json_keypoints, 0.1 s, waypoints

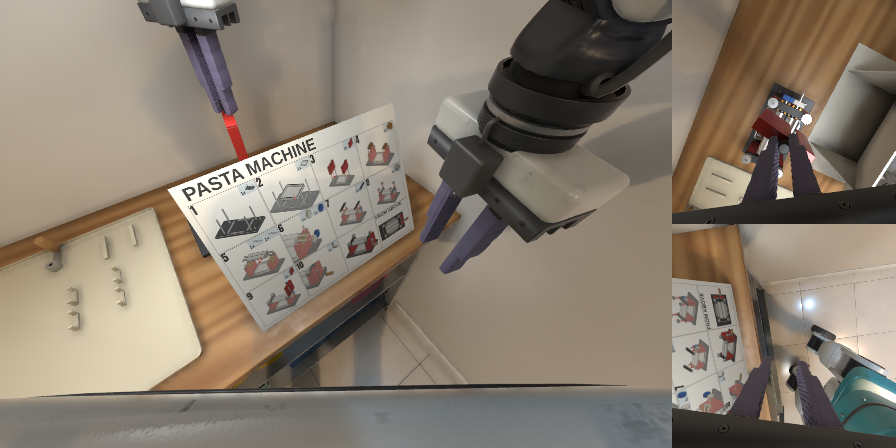R 300 -139 231, 0 0 -100, -95 -32 0, 37. L 582 197 280, 0 0 -100, -36 -93 0, 15. Base. Camera 144 -1 489, 61 -1 -80, -2 -100 0
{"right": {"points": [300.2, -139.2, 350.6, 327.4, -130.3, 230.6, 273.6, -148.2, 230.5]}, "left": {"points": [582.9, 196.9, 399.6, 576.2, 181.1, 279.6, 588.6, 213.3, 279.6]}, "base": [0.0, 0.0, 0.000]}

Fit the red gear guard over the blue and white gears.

{"right": {"points": [300.6, -139.4, 350.5, 327.2, -130.3, 230.4, 273.7, -148.9, 230.5]}, "left": {"points": [604.5, 155.5, 375.9, 603.4, 146.0, 255.9, 607.3, 165.6, 255.9]}, "base": [0.0, 0.1, 0.000]}
